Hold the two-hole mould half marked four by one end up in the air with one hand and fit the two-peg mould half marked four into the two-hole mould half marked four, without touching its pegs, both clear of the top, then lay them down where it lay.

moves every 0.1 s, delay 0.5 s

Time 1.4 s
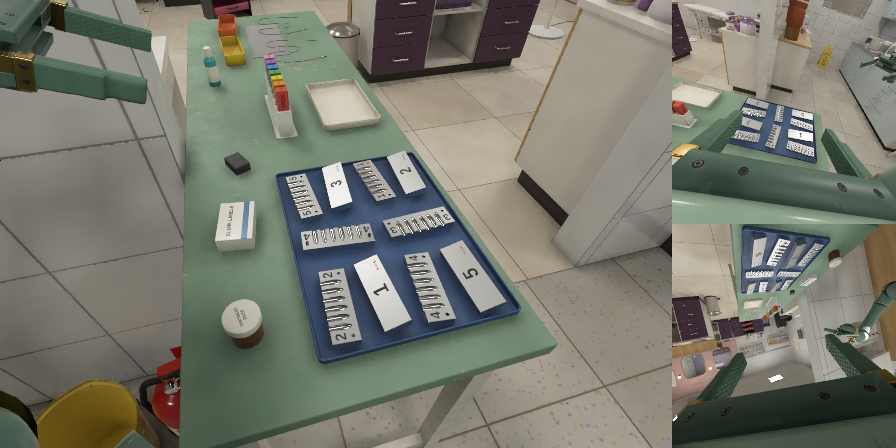C546 R578541287437534570425499433110e621573197 L454538341589538527530499404110e377570286

hold
Le503504503
Le508510508
Le512514512
R500499499 Le513514513
Le514514514
L499499499e515513514
L500500502500499500460e513509512
L503501507499497501460e506502508
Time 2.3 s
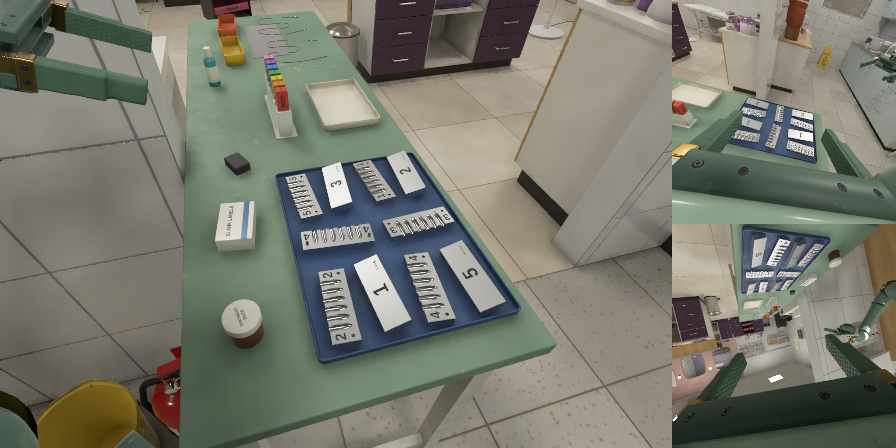C546 R578541287437534570425499433110e621573197 L454538341589538527530499404110e378572288

L506504516498494501460
L508506525497491502481
L514509532496488502500
L521513535496485503500
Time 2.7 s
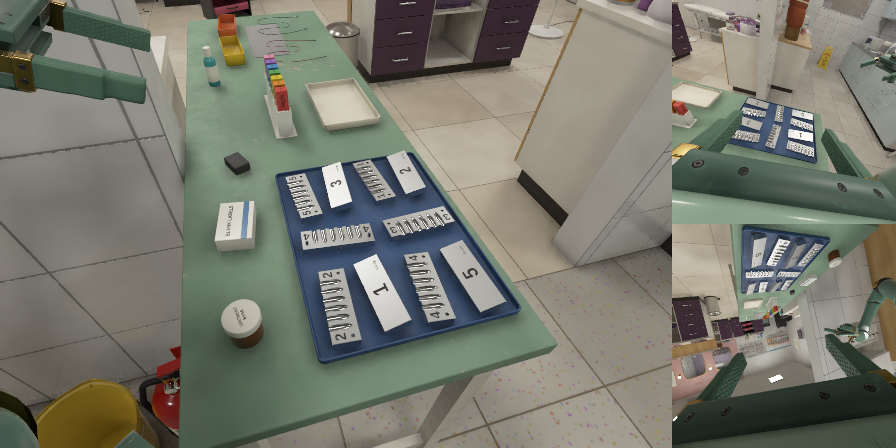C546 R578540287437534570425499433110e621572197 L454538341589538527530499404110e384578293

L527516533496484503500
L532517526496484503500
L537519518496485503500e502479518
L541520511496486502500e505477521
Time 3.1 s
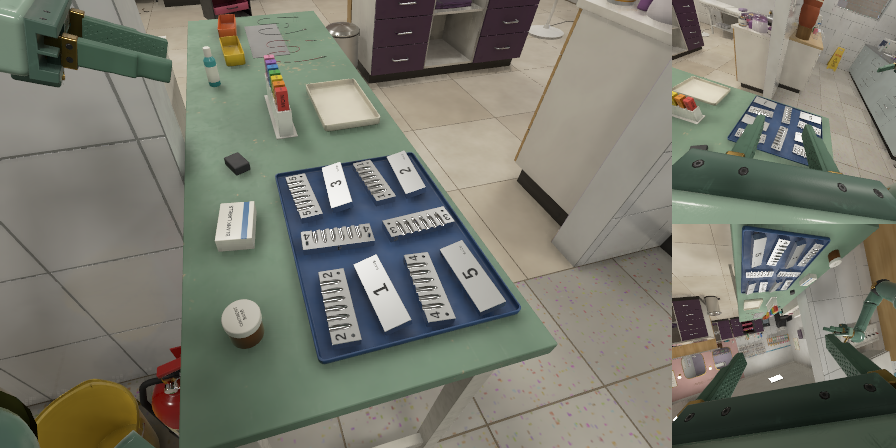C546 R578540287437534570425499434110e621572197 L458541351584541536541496409053e386576298

L543522505496487502500e512481525
L543524500497488502500e524495529
L544525495497488502500e537508533
L545524491497488501500e545513533
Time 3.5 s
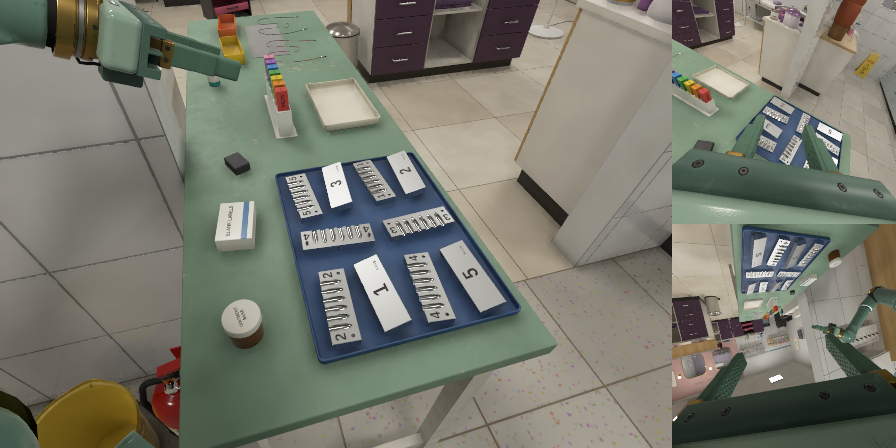C546 R578540287437534570425499434110e621572197 L469547362573548548558493419053e385570302

L542519488497490501500e539499530
L531513488498493501500e520475523
R499499499 L520510490499495501500e506456517
L515509492499496500500e503449514
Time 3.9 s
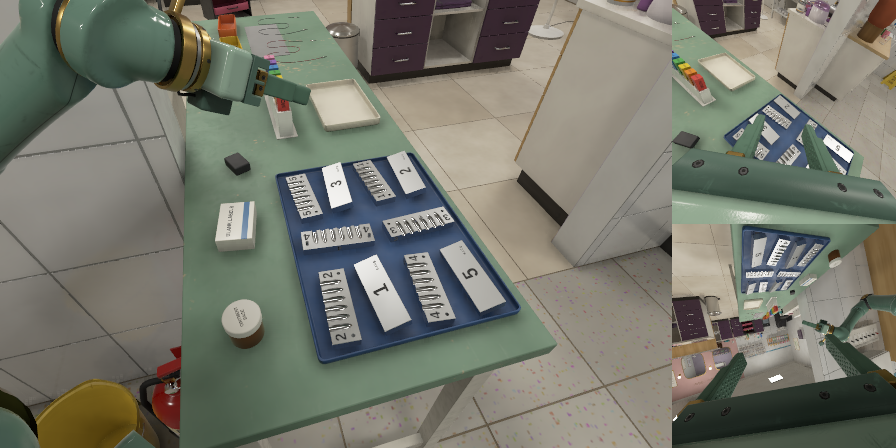C546 R578541287437534570425500433110e621572197 L487557364562553558572492431053e391563313

L514510493498497500500e507447512
L514510493497497500500e513448510
L516510491497496501500e521443510
L517512488497494501500e533440509
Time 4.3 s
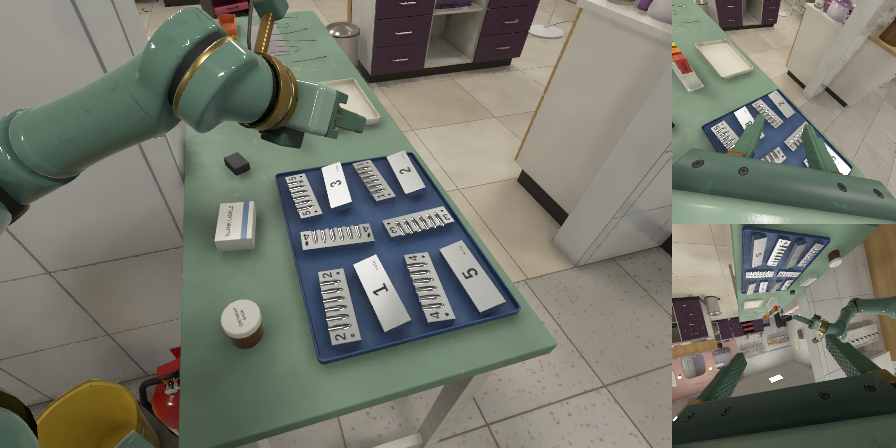C546 R578541287437534570425499433110e620573197 L503565359552557564581491442053e406557326

L517513487497493502500e542445507
L518515486497492502500e547459505
L522521480497490503500e562471506
L527526473496487503500e575484506
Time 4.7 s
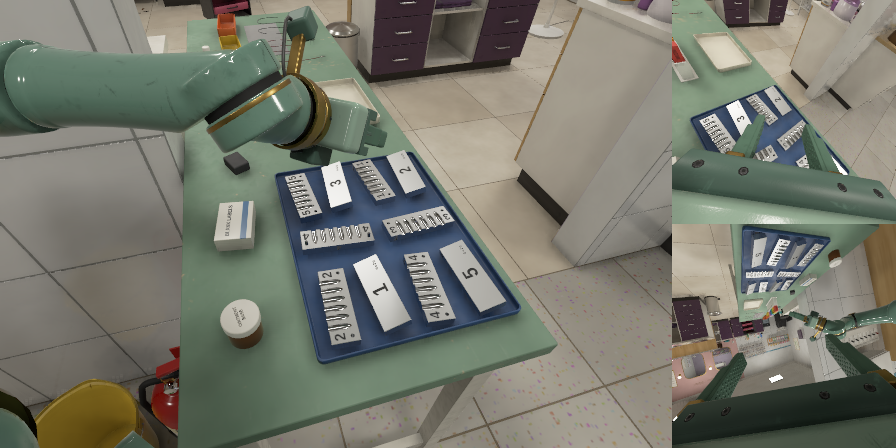C546 R578540287437534570425499433110e621572197 L508569357548558565584490447053e408540330

L529528469495485503500e578498502
L526530467494484503500e576500495
L520528470494484504500e567500489
L516526472494483504500e560507486
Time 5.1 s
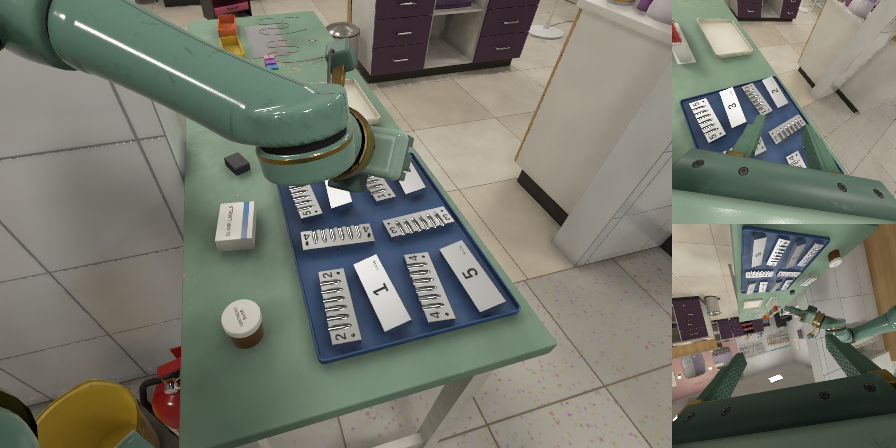C546 R578541287437534570425499433110e621572197 L516575351540562568589491456053e425519333

L514526473494482503500e553509484
L512525475494482503500e545511484
L509521480494485503500e533512487
L507517484495488503500e524516491
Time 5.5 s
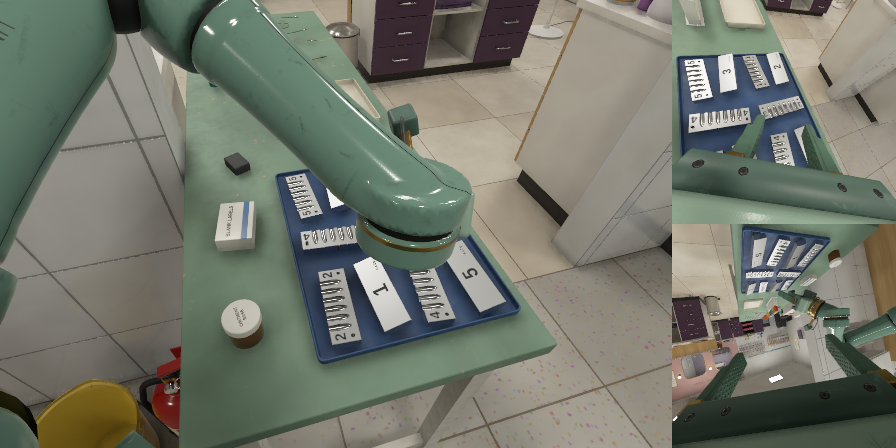C546 R578540287437534570425499433110e620572197 L527587339521568570597493477053e456516334

L504512489497492502500e515511494
L502507492498495501500e509507496
L501503496499497500500
hold
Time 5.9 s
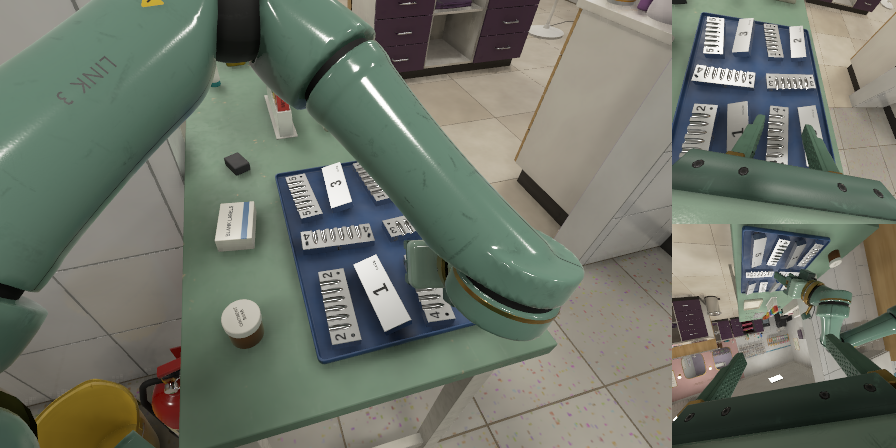C546 R578541287437534570425499434110e620573197 L533599328498574567600498506053e482520326

hold
hold
hold
hold
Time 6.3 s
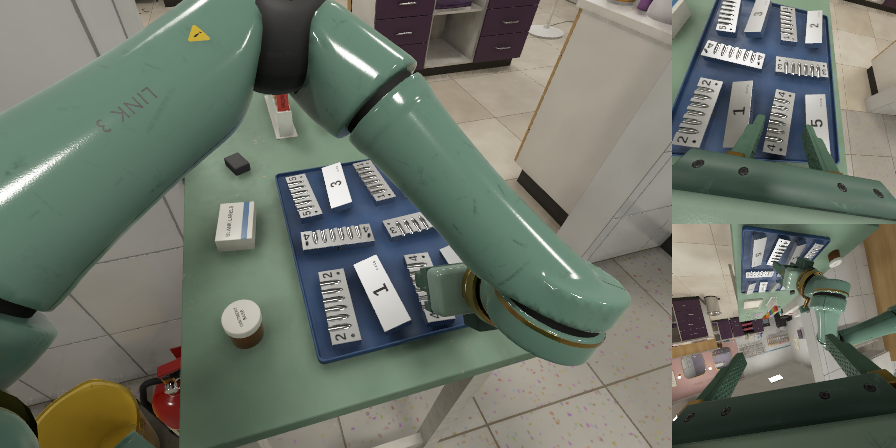C546 R578541287437534570425499433110e620573197 L534603324490576564599500515053e487524324

hold
L499499500
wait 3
L499501503
L498503507
L496506515
L495509522
L494512525500501500500
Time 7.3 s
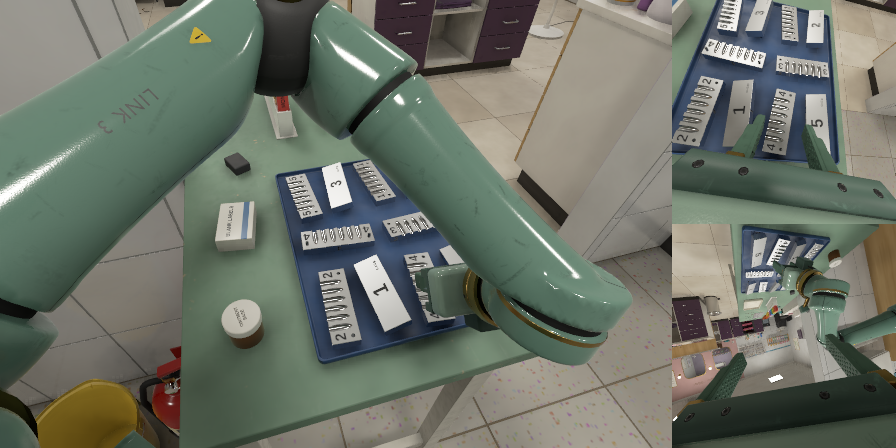C546 R578541287437534570425499433110e620573197 L534603324490576564599500515053e487524324

L494515524
L495515519
L497515512
L499514507
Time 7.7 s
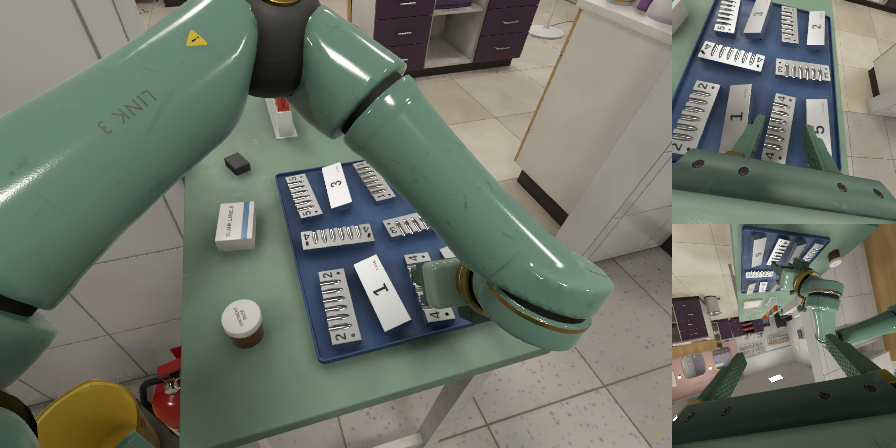C546 R578541287437533570425499433110e620573197 L533604329490576564599500515053e485525326

L499512504
L499509502
L499506501
L500503500
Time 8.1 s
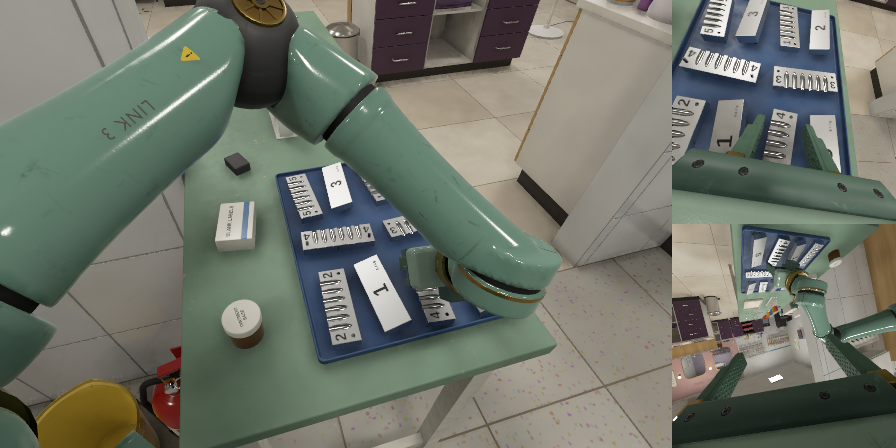C546 R578541287437534570425499433110e620573197 L531611338491577564599500514053e481529329

hold
hold
L499499500500500500460
L499499500500500500460
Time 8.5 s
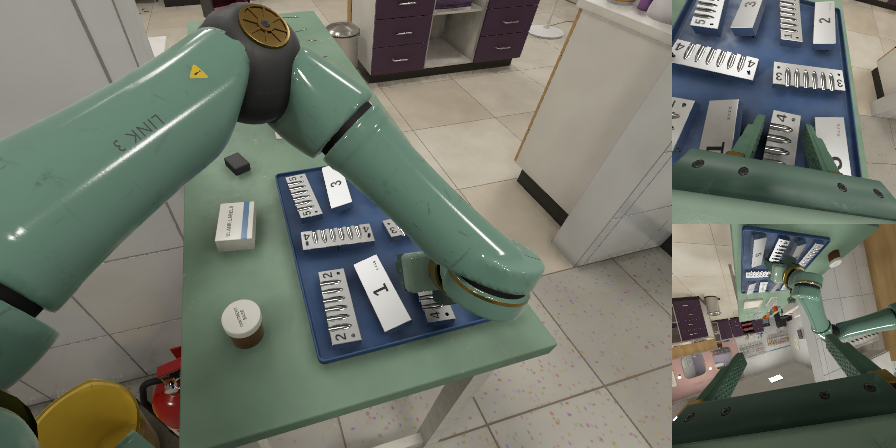C546 R578541287437534570425499433110e620573197 L531616340491577564599500514053e481533330

L500500500500500500461
hold
hold
hold
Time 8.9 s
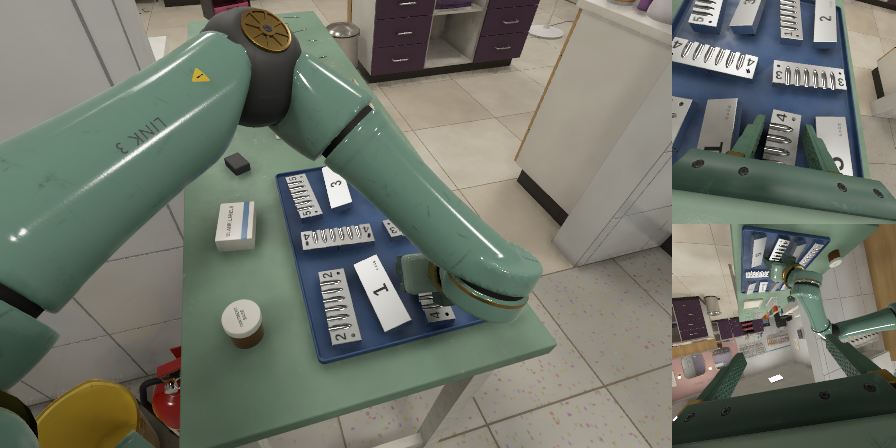C546 R578541287437534570425499433110e620573197 L531616340491577564599500514048e481534330

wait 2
R498503501500501500460 L499496499
R496508504501502500500 L499492499
R492515508501503501500 L500486500
R489521513502504501500 L500480499
R486529517502506501500 L502473498499498499500
R484534519502508501500 L505468496497496499500
R482534518502508501500 L508466494495493499500
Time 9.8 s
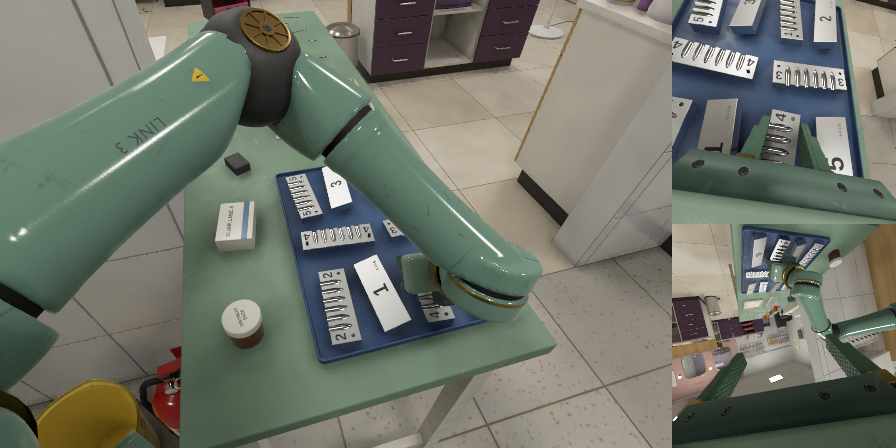C546 R578541287438534571425499434105e620573197 L531616340491577564599500514040e481533330

R481532516503507501500 L510465493494491498500
R479529514503506501500e481526504 L513464491493489497500
R478524513502505501500e481524507 L516463489492487497500
R482517512 L517463488491486497500
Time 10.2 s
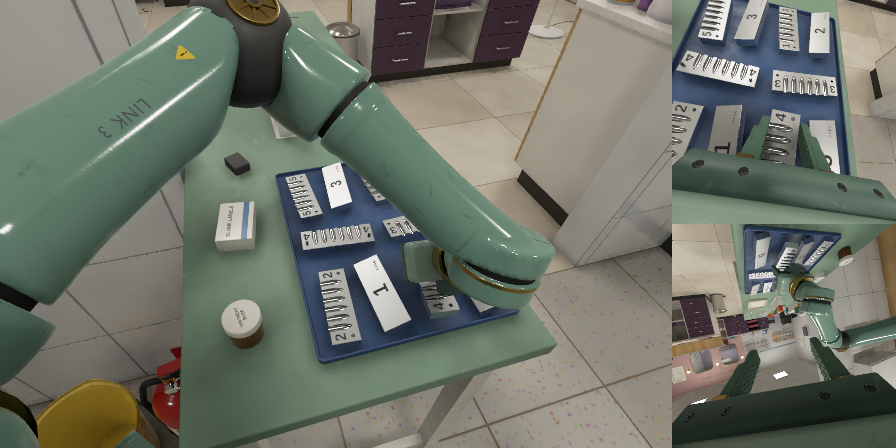C546 R574550292441531575421500438070e617579197 L531608339491577563599500515040e479528330

R485511510500502501500 L516465488491487497500
R490506508500501500500 L513470490493489497500
R494503506 L511476492495492498500
L508483494496494498500
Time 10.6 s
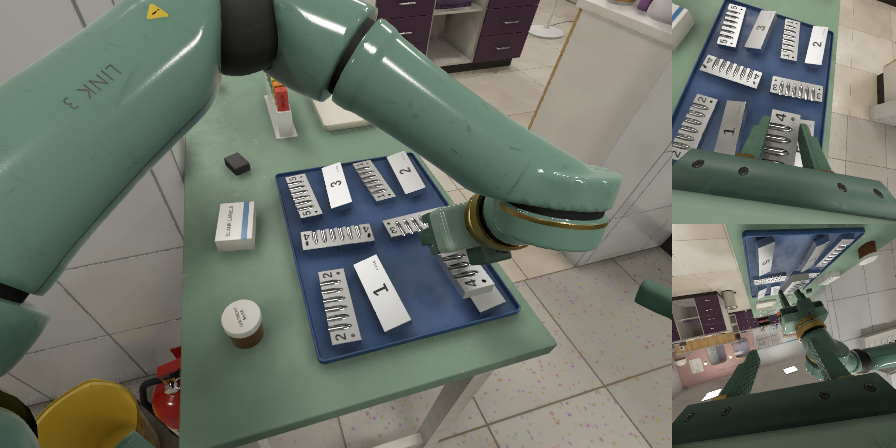C546 R566563300449527582415500447070e610589197 L536594337485582555596499527040e480521328

L505489496497496499500
hold
hold
hold
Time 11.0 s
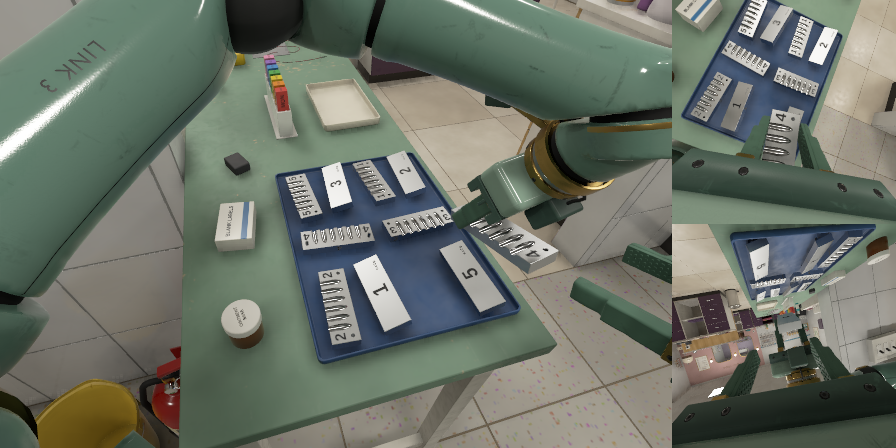C546 R560569304451526583414500450070e605595201 L542580332480589542590500545040e484515324

hold
hold
hold
R499499499
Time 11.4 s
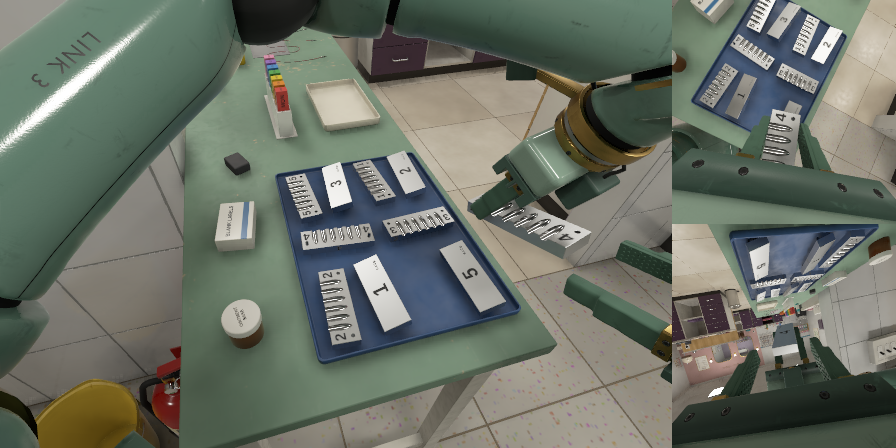C546 R559569305451526583414500449070e605595202 L545575330478591536587501550040e485513321

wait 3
R498500503500500500490
R496500506
R492501512499501499500
R489503516
R488504518
R489505518
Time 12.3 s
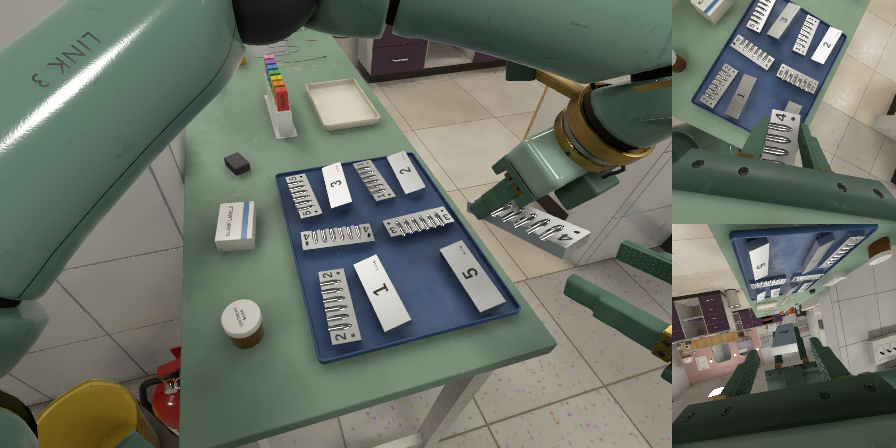C546 R559569305451526583414500449070e605595202 L545575330478591537587500550040e485513322

R490505517
R490505516
R492504512
R495502507
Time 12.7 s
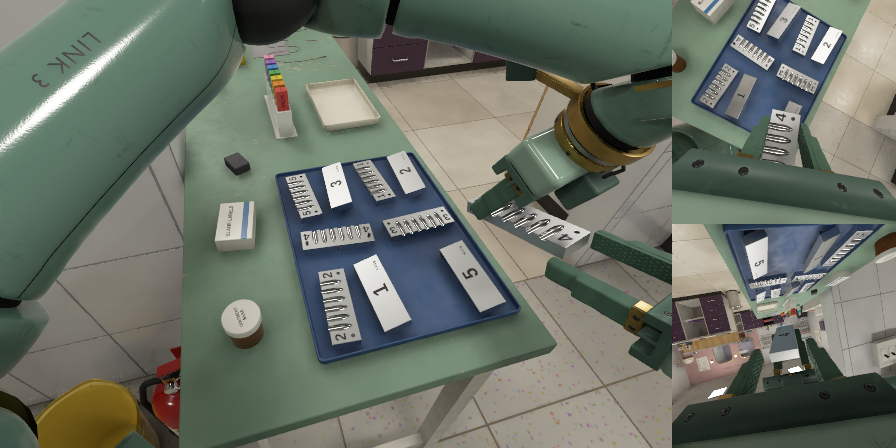C546 R555570312452527583413500450060e603596210 L545575330478591537587500550040e485513321

R497501503
hold
hold
R500499499500500500460
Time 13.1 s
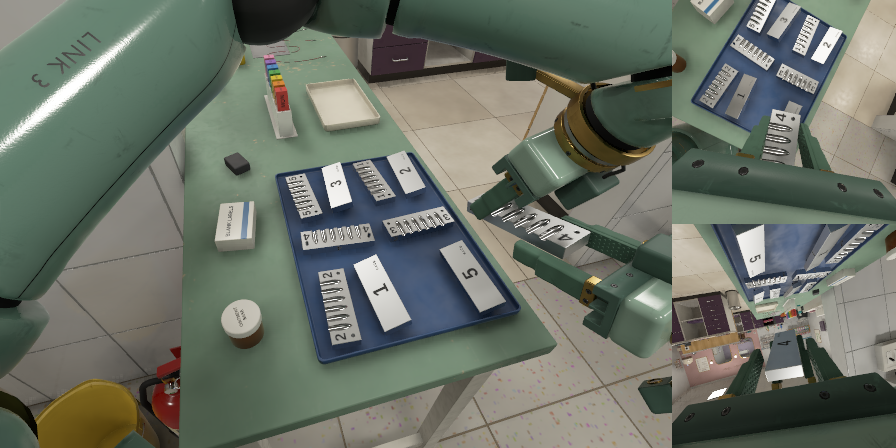C546 R551573319452527583413500450060e599598216 L545575330478591537587500550040e485513321

R500499499500500500460
R500499499500500500460
R499499499500500499490
R500499500500500499490
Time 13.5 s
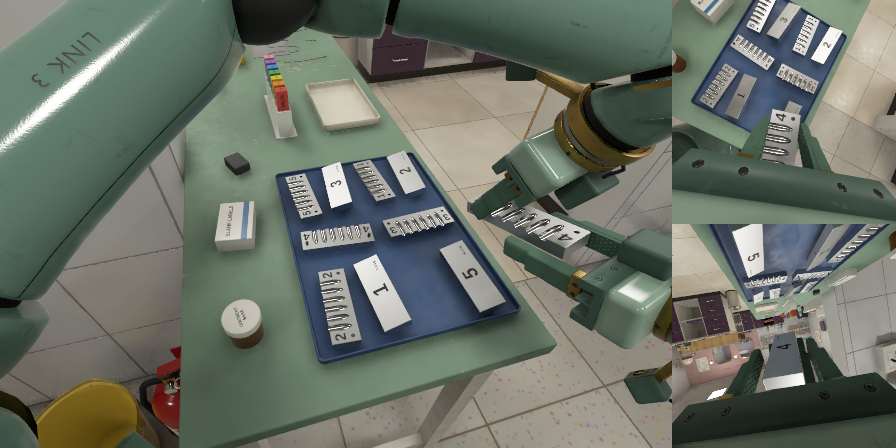C546 R551573320452527584413500450060e599598217 L545575330478591537587500550040e485513322

R499500500500500500490
L500499499500499500500
hold
hold
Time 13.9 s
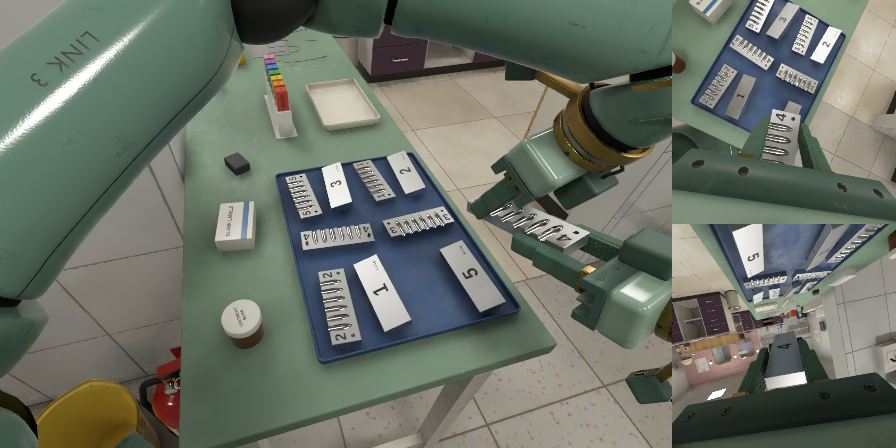C546 R551573319452527583414500450040e599598217 L545575330479591537587500549040e485513322

hold
hold
L500499499500499500523
hold
hold
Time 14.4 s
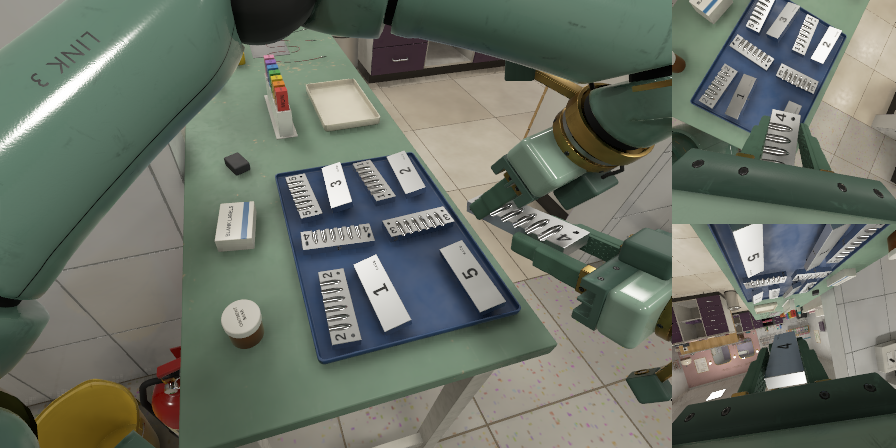C546 R551573320452527583414500450040e599598217 L545575330479591537587500550040e485513322

R500498499
L500497499
L501494497
L502488495
L503483493500501500500
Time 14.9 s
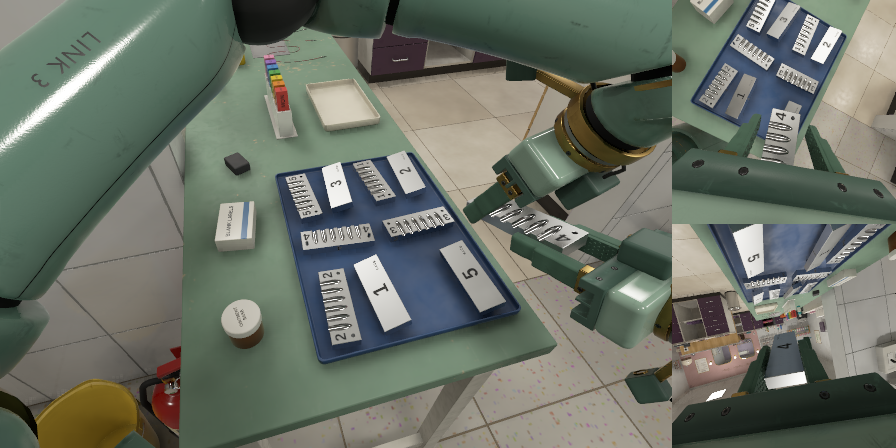C546 R551573320452528583414500450040e599598218 L545575330479591537587500550063e485513322

L501482493501503499490
L498484495502506499500
L494490499502510499500
L490498503502513499500
L486506507503515499500
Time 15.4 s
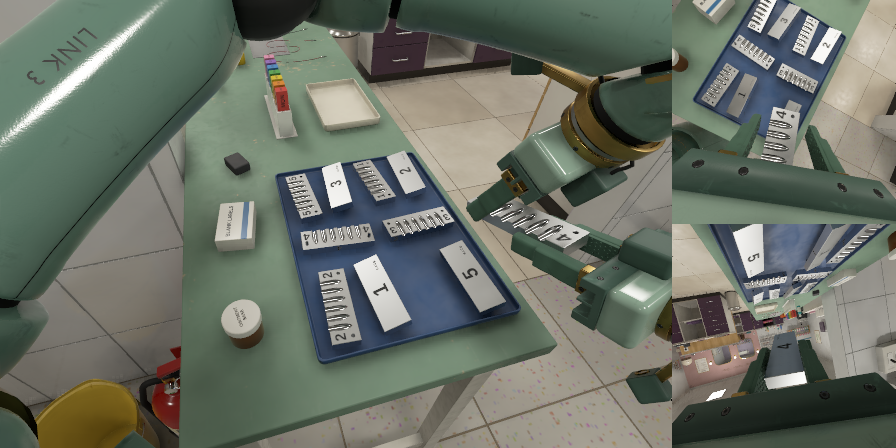C546 R551573319452528583414500450040e599598217 L545573329478591536586500550063e486512321

L483511510503517499500
L482513511504519499500
R500499500501500499500 L481513510504519498500
R501499499502500498500 L482512509504518498500
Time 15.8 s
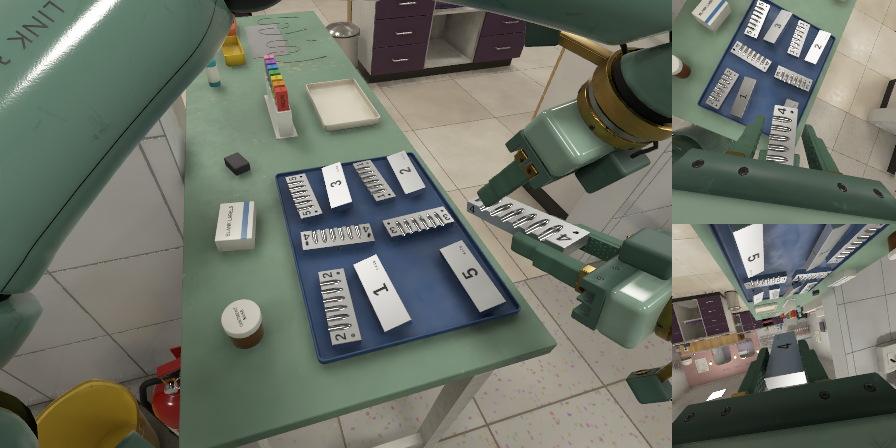C546 R551573320452528583414500450040e599598218 L545566328483590540590498543053e483508320

R502498499503499496500 L483512509503517499500
R504498498505499493500 L483512509503518499500
R506497499507498491500 L482512510504518499500
R508495498510497488500 L481513510504518499500
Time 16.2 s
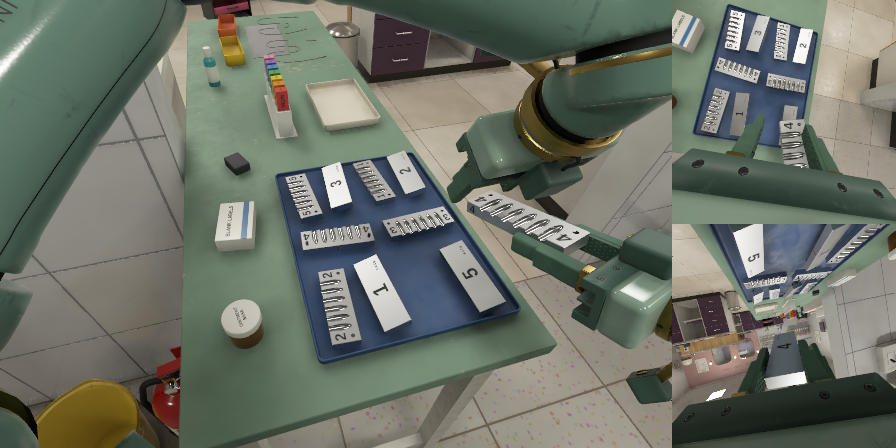C546 R551573319452528583414500450040e599598217 L538570332495588547598495519053e472509327

R509496498511496486500 L483512509504518498500
R510496497511496485500 L483512508503517498500
R511496498511497484500 L482513508504518499500
R510495498512497484500 L481513509504519499500
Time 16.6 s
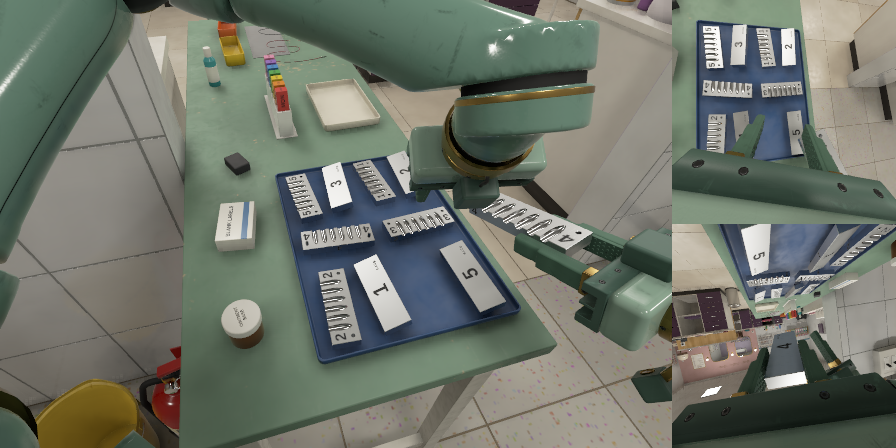C546 R552573319453527584415510449040e601597216 L530576336512585550599492489053e455513333

R509496497512496484500 L482512509504519498500
R510496497511496485500 L482513508503518498500
R510496498511496485500 L482512508503518499500
R510496498511497485500 L482512508504517499500
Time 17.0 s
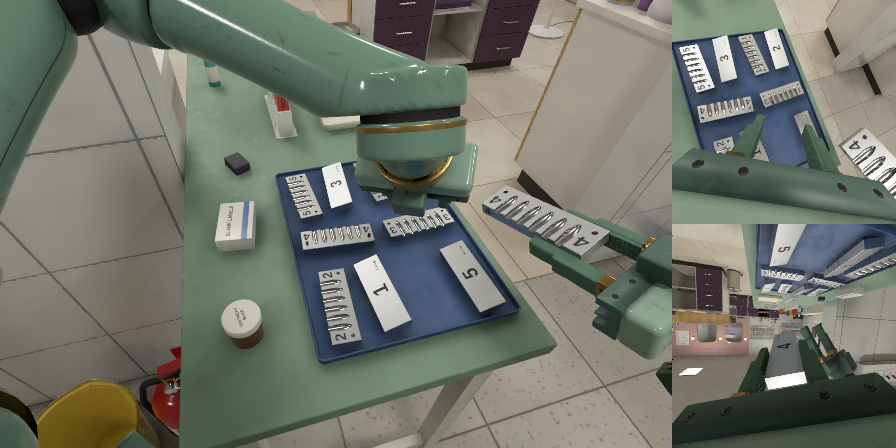C546 R556572319453524585421531448040e605594213 L524581340526583550594491467053e443517335

R510496497511497485500 L482512507504518498500
R510496497511496485500 L481512507504518498500
R510496497511496485500 L480513508504518498500e466510484
R510496498511496485500 L481513508504519498500
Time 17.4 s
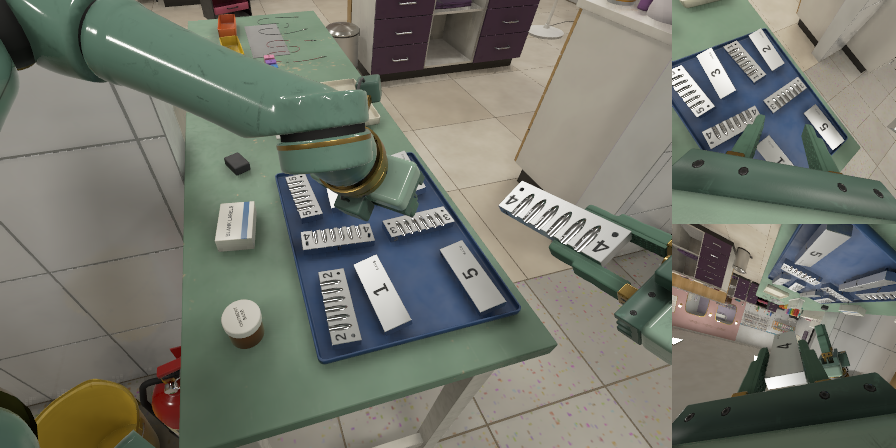C546 R560570318454521587433557451040e609590209 L517587344541579545581491442053e426524335

R509496497511497485500 L482512507503518499500
R509496497511497485500 L482512507503518499500e478511486
R510496497511496485500 L481512507503518498500e480513486
R510496498511496484500 L482512506504517498500e484512488
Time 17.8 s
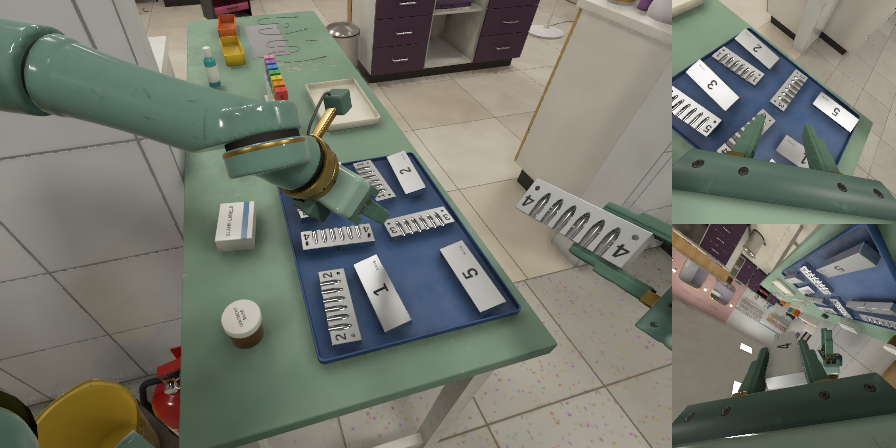C546 R564569317454517587451577459040e613585205 L509592347553576537563493423053e410531330

R510496498512496484500 L484510505504514499500e489508491
R509496497511497486500 L488507504503511499500
R507497497509497488500 L493504503502508499500
R505498498507498490500 L495503501
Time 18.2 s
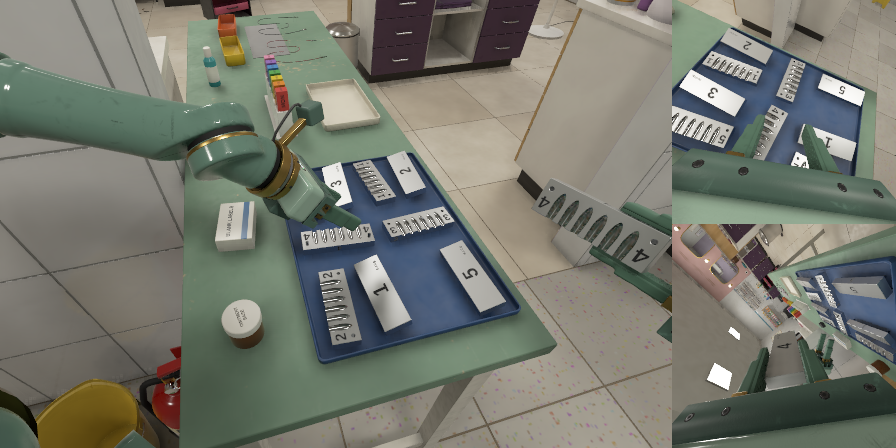C546 R569567316453513587474592472040e617579201 L501598350564573523537496407053e397536322

R503498499505499494500 L498501500500502500500
R502498499503499497500
hold
hold
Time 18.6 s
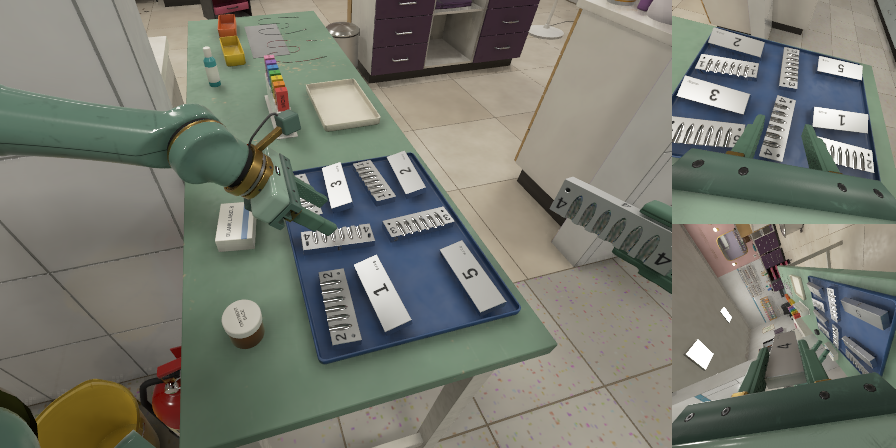C546 R572566315451510587493599485040e619576199 L496602353569571514521500402053e393538320

hold
hold
hold
L500500498
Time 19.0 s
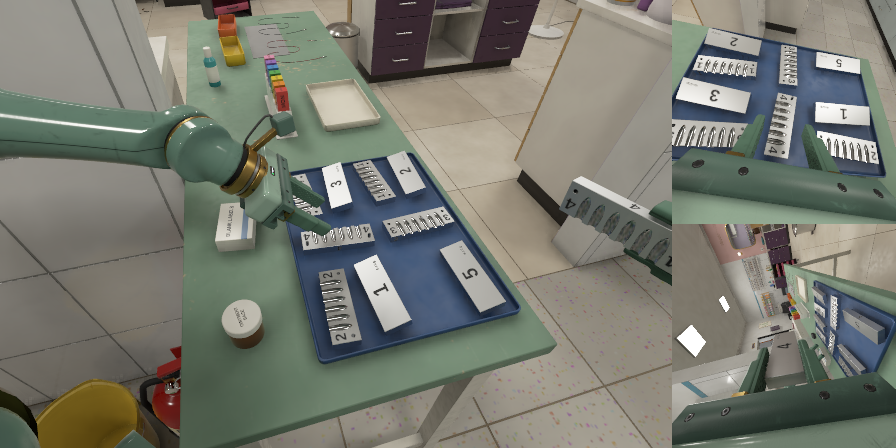C546 R574566315450508586504600492040e619576198 L494603353570570512517500401053e393539320

hold
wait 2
L502503500
L505507500
L509512501
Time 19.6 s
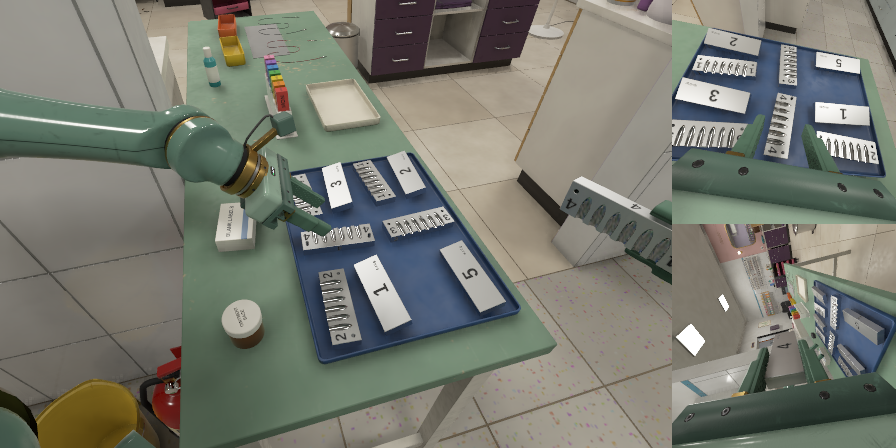C546 R574566315450508586504600493040e619576198 L495603353570571512517500401053e393539320

L510516501
L510519501500501500500
L509519501
L506517501
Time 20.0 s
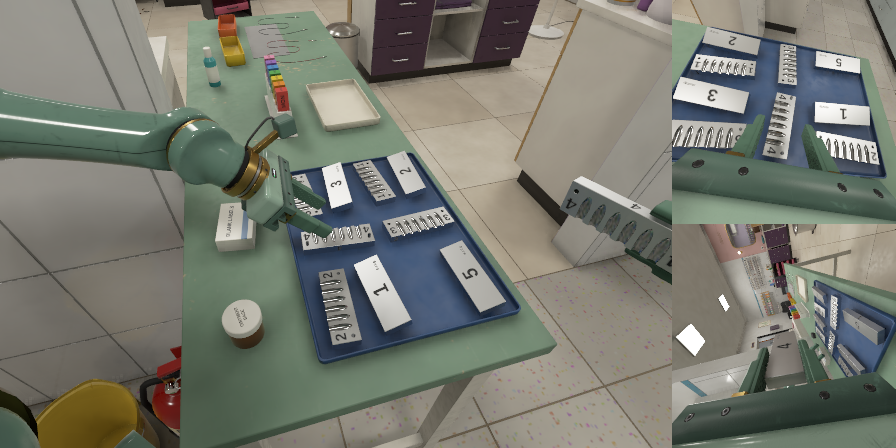C546 R574566315450508586504600493040e619576199 L495604353570570512517500401053e393539320

L504513500
L502509500
L501506500
hold
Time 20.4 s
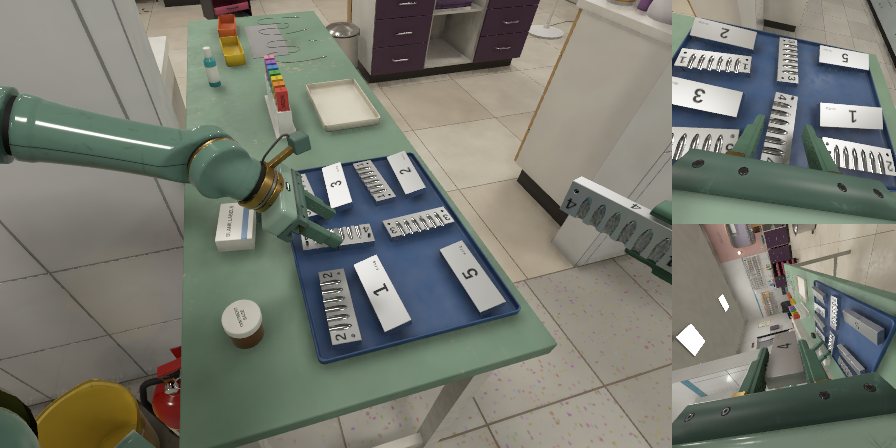C546 R574566315450508586504600492040e619576198 L500612353570571511516500401053e400541325

hold
hold
L500499500500500500460
L500499500500500500460
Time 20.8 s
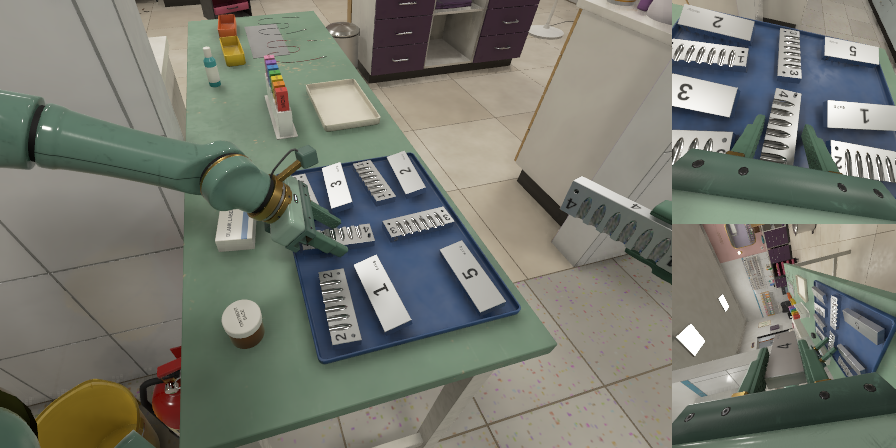C546 R574566315450508586504600492040e619576198 L501616353570571511516500401053e402542326

L500499499500500500460
hold
hold
hold
